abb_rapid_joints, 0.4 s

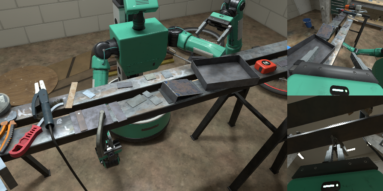R joints 34 17 -2 69 18 67 6, 701 -412 735, 17 -6 98, 4 -100 -7, 14. L joints 87 28 -18 98 -83 99 -1, 538 145 1025, 31 -82 -48, -95 -32 -7, 110. Torso joints 216. Camera 1357 -538 1563, -68 30 -66, 39 92 1
T_ROB_R: MoveAbsJ [33.9,16.8,-1.6,68.9,18.0,67.3,6.4], vmax, fine, tool0;
T_ROB_R: g_MoveTo 14.0;
T_ROB_L: MoveAbsJ [87.5,28.2,-18.3,98.2,-83.4,98.8,-1.4], vmax, fine, tool0;
T_ROB_L: g_MoveTo 110.0;
Set_torso [216.2];

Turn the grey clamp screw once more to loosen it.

T_ROB_R: MoveAbsJ [33.5,9.3,9.2,70.7,4.5,64.7,-41.6], vmax, fine, tool0;
T_ROB_R: g_MoveTo 0.1;
T_ROB_L: MoveAbsJ [87.6,28.2,-18.2,98.1,-83.4,98.9,-1.4], vmax, fine, tool0;
